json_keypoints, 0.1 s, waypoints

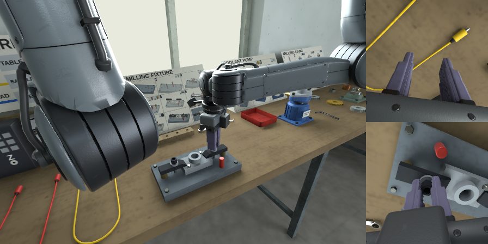R 190 -78 82, 0 0 -100, -52 85 0, 16. L 318 282 112, 0 0 -100, 63 -78 0, 40. Base. Camera -206 190 414, 82 -34 -46, -42 -91 -7
{"right": {"points": [190.4, -78.1, 201.9, 199.3, -93.8, 81.9, 180.6, -63.1, 81.9]}, "left": {"points": [318.7, 282.0, 231.8, 337.3, 258.5, 111.8, 299.5, 305.0, 111.7]}, "base": [0.0, 0.0, 0.000]}

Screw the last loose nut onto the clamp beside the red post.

{"right": {"points": [191.3, -78.2, 202.4, 203.5, -98.8, 82.4, 178.3, -57.9, 82.4]}, "left": {"points": [318.7, 280.9, 231.4, 337.1, 257.6, 111.3, 299.6, 304.3, 111.4]}, "base": [0.1, 0.5, 0.000]}
